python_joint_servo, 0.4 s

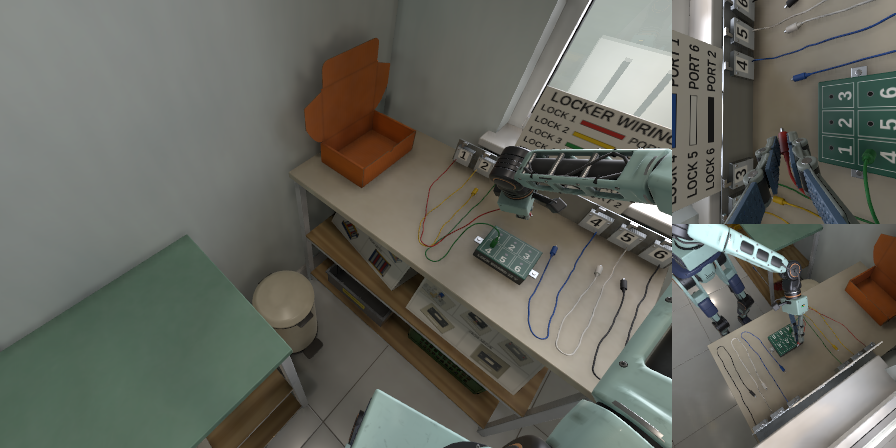R joints 24 64 50 93 -107 58 -9, 703 -15 911, 52 -36 -78, -84 -3 -55, 13. Torso joints 409. Base. Camera -14 170 1539, 55 29 -78, 47 -88 0
arm.servo_j([0.425, 1.111, 0.874, 1.627, -1.859, 1.018, -0.158])
arm.gripper.move(0.013)
torso.move(0.409)
base.move(0.000, 0.000, 0.000)

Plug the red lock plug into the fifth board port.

arm.servo_j([0.822, 1.095, 1.072, 1.946, -2.070, 0.753, 0.474])
arm.gripper.move(0.000)
